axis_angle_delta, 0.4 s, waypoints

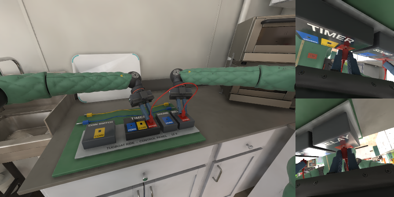R 539 -362 84, -73 25 -64, -33 -94 0, 15. L 552 -192 85, -77 -15 -62, 19 -98 1, 15. Camera 147 -36 389, 84 -31 -44, -34 -94 0

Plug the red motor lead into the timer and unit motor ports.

right position: -0.1 0.1 -1.2; rotation: -0.02 -0.73 -0.69 0.2; gripper: 0.0
left position: 0.0 -0.1 -1.2; rotation: 0.24 -0.97 0.02 0.4; gripper: 0.0
